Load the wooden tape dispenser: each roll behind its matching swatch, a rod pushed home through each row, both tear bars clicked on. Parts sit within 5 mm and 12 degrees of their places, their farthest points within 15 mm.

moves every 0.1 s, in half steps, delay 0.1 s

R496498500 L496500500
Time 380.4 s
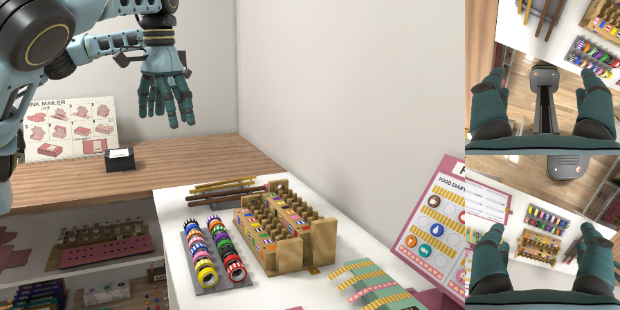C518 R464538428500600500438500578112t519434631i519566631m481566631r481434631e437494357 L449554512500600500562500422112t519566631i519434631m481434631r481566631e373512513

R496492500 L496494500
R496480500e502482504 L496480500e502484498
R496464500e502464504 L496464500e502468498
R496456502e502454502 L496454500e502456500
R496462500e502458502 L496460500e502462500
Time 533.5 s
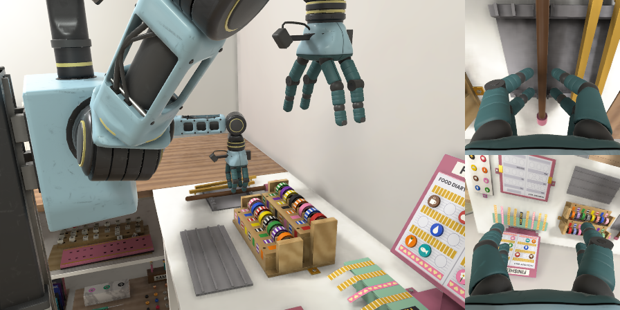C518 R534530396500600500453500588112t519434631i519566631m481566631r481434631e495487331 L499624540500600500472500596026t518521631i519479631m481479631r481521631e423564528

Li500504500r500495500
Lt500495500i500504500m500505500r500495500
L498502500t500495500i500504500m500505500r500495500
Li500504500m500505500r500495500
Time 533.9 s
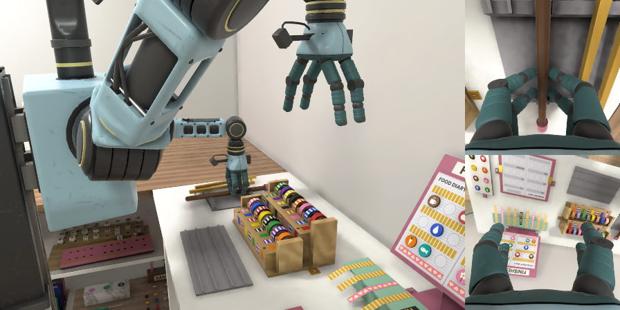C518 R534530396500600500453500588112t519434631i519566631m481566631r481434631e495487331 L499626540500600500472500596015t518515631i519484631m481485631r481515631e423565528

Lt500501500i500502500m500499500r500500499
Lt500495498i500507498m500508497r500492497
Lt500490496i500514494m500516493r500485493
Lt500486494i500519491m500521490r500480491
hold
L498488498t500488495
L496470498
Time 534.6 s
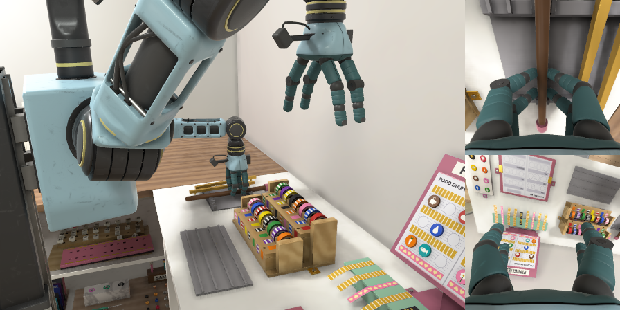C518 R534530396500600500453500588112t519434631i519566631m481566631r481434631e495487331 L499627540500600500472500596011t518513631i519486631m481486631r481513631e423565528

L494450499500494500500
L492438501498486498500
L492442503498474498500
L492458503496464496500
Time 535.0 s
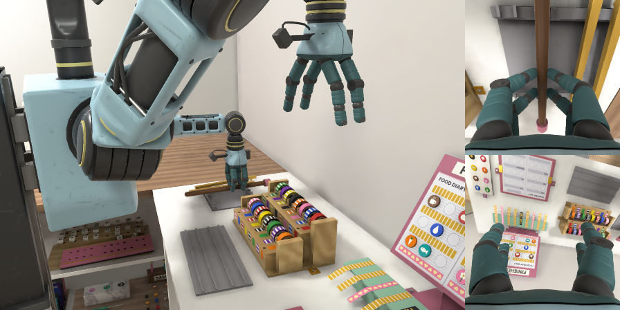C518 R534530396500600500453500588112t519434631i519566631m481566631r481434631e495487331 L498621540500600500469500595011t518513631i519486631m481486631r481513631e422564529

L493476505496454496500
L495488508496450496500e490496505
L495494508497448494500
L495496508499446494500
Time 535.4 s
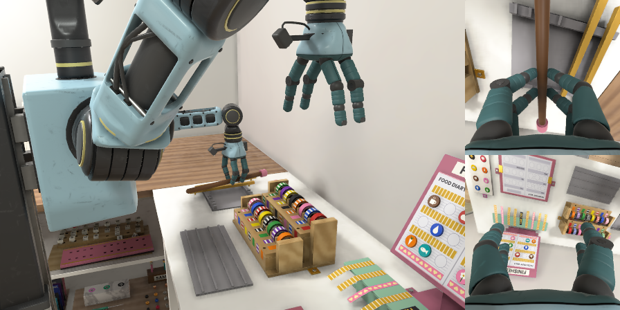C518 R534530396500600500453500588112t519434631i519566631m481566631r481434631e495487331 L497616541503600499449502586011t518513631i519486631m481486631r481513631e420563530

L495498508497446494500
L495498510497446494500
L495500510497448494500
L495500510497448494500
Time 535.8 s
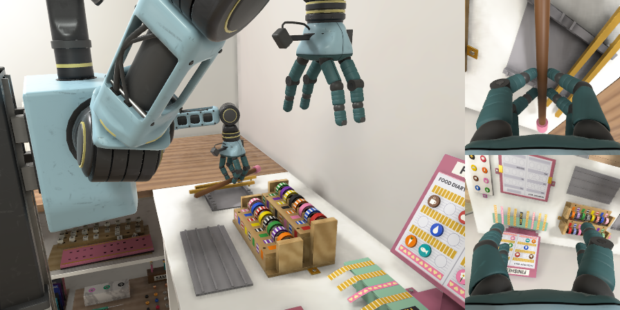C518 R534530396500600500453500588112t519434631i519566631m481566631r481434631e495487331 L497616543506600498427506568011t518513631i519486631m481486631r481513631e418563531

L495500508499448494500
L495502508499448494500
L495502506496446496500
L495502508497446494500
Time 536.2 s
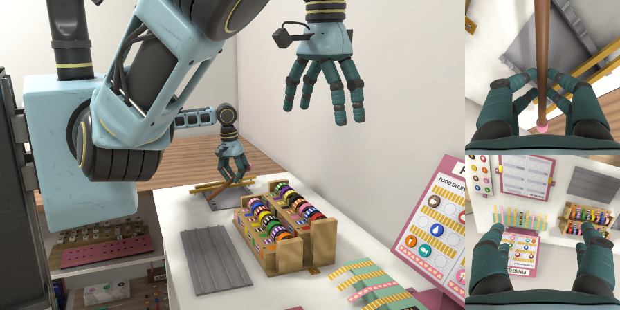C518 R534530396500600500453500588112t519434631i519566631m481566631r481434631e495487331 L497616544510600499411509545011t518513631i519486631m481486631r481513631e416564531

L495502508497446494500
L495502508499448494500
L495504506497448494500
L495504506497448494500
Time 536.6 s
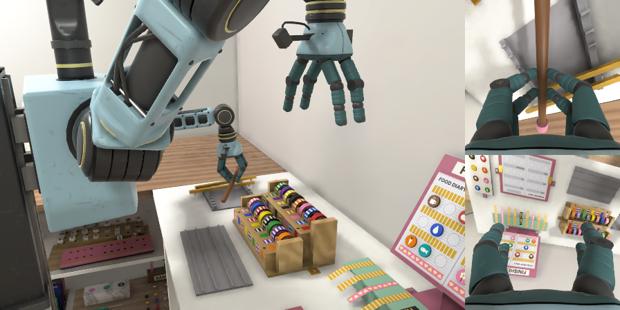C518 R534530396500600500453500588112t519434631i519566631m481566631r481434631e495487331 L496616546513599501402513517011t518513631i519486631m481486631r481513631e414565530

L495504506497448494500
L495504506499450494500
L495504506498456496500
L496502504498464496500
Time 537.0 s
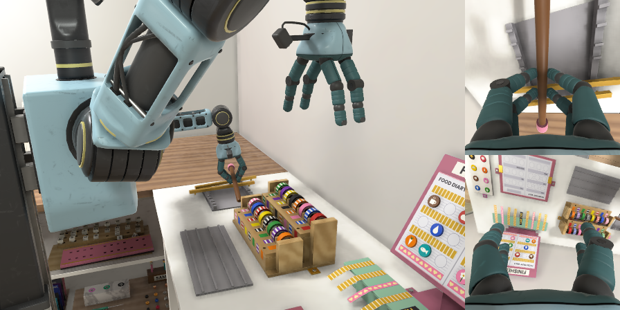C518 R534530396500600500453500588112t519434631i519566631m481566631r481434631e495487331 L496617547515599503402516489011t518513631i519486631m481486631r481513631e412566530

L498500504498476498500
L498500500
hold
hold
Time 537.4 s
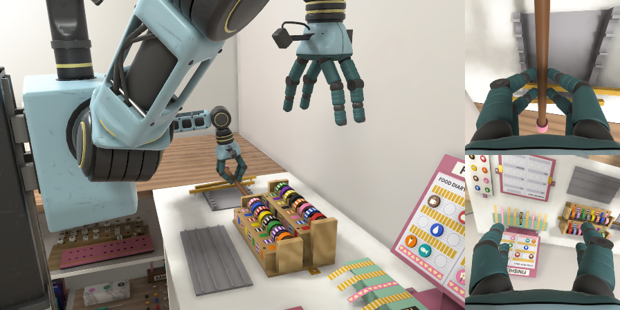C518 R534530396500600500453500588112t519434631i519566631m481566631r481434631e495487331 L496618548516599505405517473011t518513631i519486631m481486631r481513631e411567530

hold
Lt500487494i500520490m500522489r500479490
L499498494t500486493i500522488m500523488r500478489
L499498490m500524488
L499500486r500477489
L499500484i500522489
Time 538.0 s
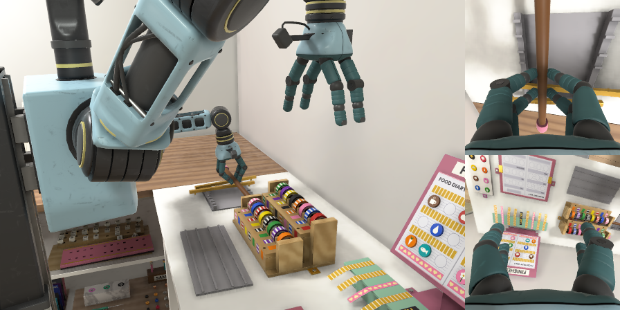C518 R534530396500600500453500588112t519434631i519566631m481566631r481434631e495487331 L496618547516599505405517472010t518513630i519487630m481487631r481513631e411567530

L502498482
L502498482
L503498484
L503498484
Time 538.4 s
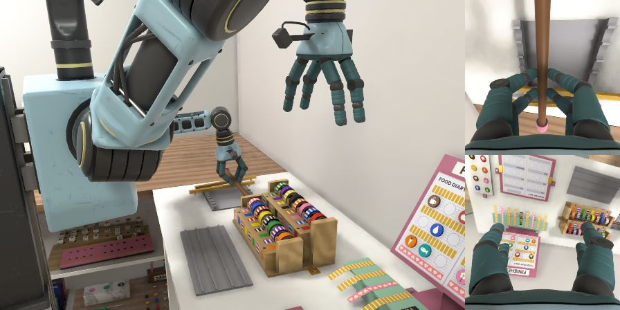C518 R534530396500600500453500588112t519434631i519566631m481566631r481434631e495487331 L496618545516599505405517472010t518513630i519487630m481487631r481513631e411567530

L503498484
L503498484
L501498486
L501498488500500498500
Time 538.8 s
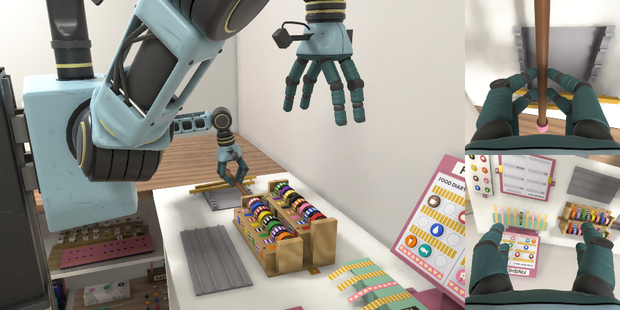C518 R534530396500600500453500588112t519434631i519566631m481566631r481434631e495487331 L497618543516599505405517472010t518513630i519487630m481487631r481513631e412568529

hold
hold
hold
hold
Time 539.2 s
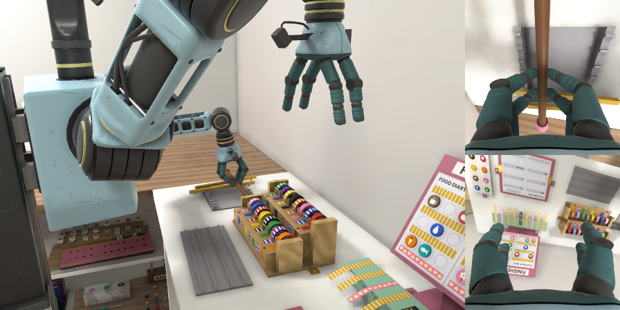C518 R534530397500600500453500588112t519434631i519566631m481566631r481434631e495487331 L497618543517598505406518472010t518513630i519487630m481487631r481513631e411568529

L506498472
L512498453t500483492i500526485m500528484r500473485
L521498426i500527485m500529484r500472484
L529498402t501482491r500471484e529512487
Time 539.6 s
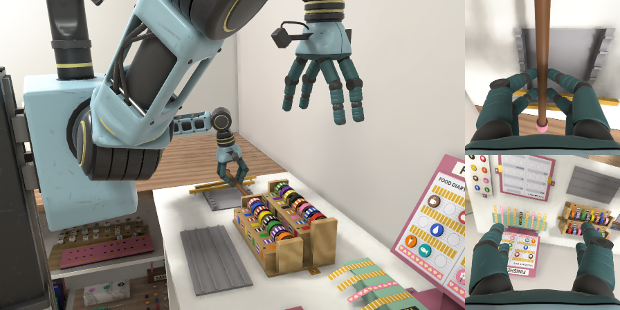C518 R534530397500600500453500588112t519434631i519566631m481566631r481434631e495487331 L497618541517598506406518472010t518513630i519487630m481487631r481513631e412568529

L534496387
L537496379
L535496377
L535496379
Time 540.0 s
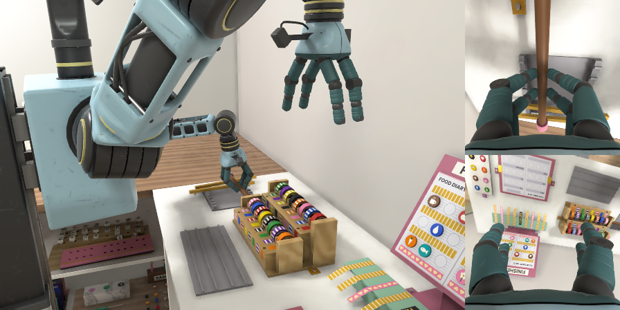C518 R534530397500600500453500588112t519434631i519566631m481566631r481434631e495487331 L501618529517598506406518471010t518512630i519487630m481487631r481513631e416570527

L530496392
L526498410
L518498435
hold
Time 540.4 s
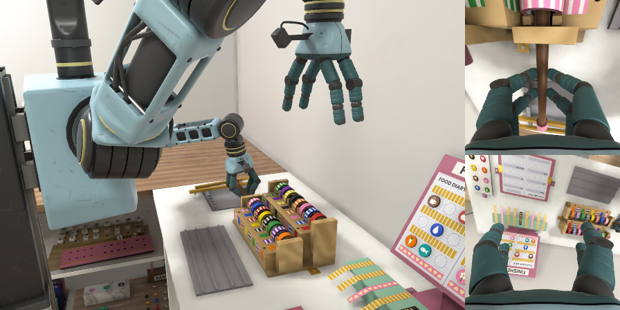C518 R534530397500600500453500588112t519434631i519566631m481566631r481434631e495487331 L505618514517598506406518472010t518512630i519487630m481487631r481513631e422573524

hold
hold
hold
hold
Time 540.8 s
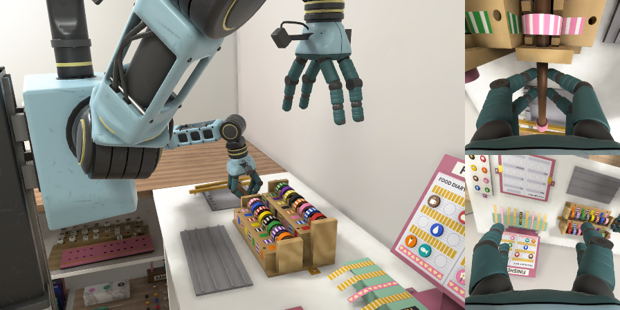C518 R534530397500600500453500588112t519434631i519566631m481566631r481434631e495487331 L506618511517598506406518472010t518512630i519487630m481487631r481513631e423574523

L504496482t500486494i500521490m500522489r500478489
Lt500495498i500507497m500508497r500492497
L504494482t500501500i500499500m500499500r500501500
L504492482t500503500i500497500m500497500r500503500
L501478488t500504500i500496500m500496500r500504500
L498464504500500502500
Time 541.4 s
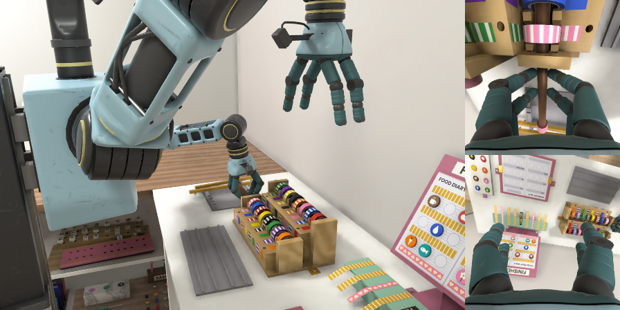C518 R534530396500600500453500588112t519434631i519566631m481566631r481434631e495487331 L507617509517598505406518472015t518515630i519484630m481484631r481516631e423574522

L489456537497500508500i500499500
L480458571495500514500t500502500i500499500m500498500r500503500
L471470602494500522500t500502501i500499501m500498500
L465480621494498526500t501497501i500503501m500505500r500495500
